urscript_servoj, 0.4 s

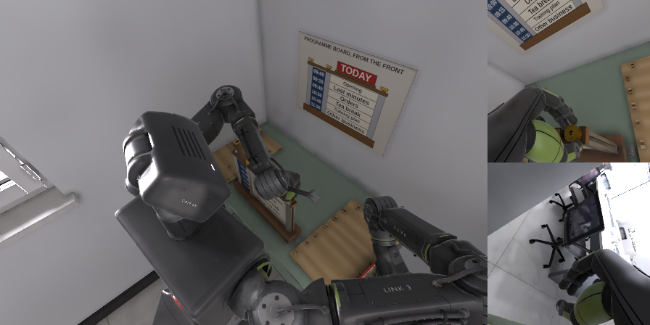R joints 102 45 -129 105 -82 104 -22, 334 -331 139, -38 5 -92, -32 -95 8, 13, tips 15 33 124, 24 61 125, 6 60 125, -10 40 66, -21 39 60. L joints 102 7 -96 126 71 -107 135, 343 -10 249, 0 0 -100, -95 -32 0, 22, tips 15 -29 124, 24 -65 125, 6 -65 125, -10 -40 66, -22 -39 59. Torso joints 426. Base. Camera -33 -295 939, 41 54 -73, 70 -70 -12
servoj([1.7810, 0.7873, -2.2545, 1.8348, -1.4331, 1.8212, -0.3915]) # right
rq_move(221) # right
set_thumb([0.015, 0.033, 0.124]) # right
set_index([0.024, 0.061, 0.125]) # right
set_middle([0.006, 0.060, 0.125]) # right
set_ring([-0.010, 0.040, 0.066]) # right
set_little([-0.021, 0.039, 0.060]) # right
servoj([1.7719, 0.1199, -1.6784, 2.1928, 1.2340, -1.8589, 2.3562]) # left
rq_move(197) # left
set_thumb([0.015, -0.029, 0.124]) # left
set_index([0.024, -0.065, 0.125]) # left
set_middle([0.006, -0.065, 0.125]) # left
set_ring([-0.010, -0.040, 0.066]) # left
set_little([-0.022, -0.039, 0.059]) # left
set_torso([0.426])
set_base([0.000, 0.000, 0.0000])

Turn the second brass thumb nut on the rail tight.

servoj([1.7794, 0.7848, -2.2538, 1.8330, -1.4319, 1.8209, -0.3907]) # right
set_middle([0.006, 0.061, 0.126]) # right
servoj([1.8373, 0.3349, -1.7586, 2.3398, 1.0418, -1.4592, 1.8181]) # left
rq_move(247) # left
set_thumb([0.017, -0.048, 0.118]) # left
set_index([0.022, -0.056, 0.123]) # left
set_middle([0.006, -0.055, 0.121]) # left
set_ring([-0.010, -0.040, 0.061]) # left
set_little([-0.021, -0.039, 0.056]) # left
set_base([0.000, 0.000, 0.0001])
